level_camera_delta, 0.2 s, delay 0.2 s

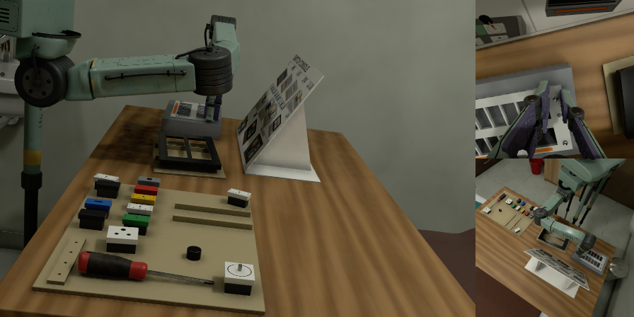R -24 385 1658, 0 100 0, -17 0 -99, 15. Base. Camera 454, 4 29 96, 99 -14 0

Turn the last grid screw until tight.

R499501504500399499500 B500500500
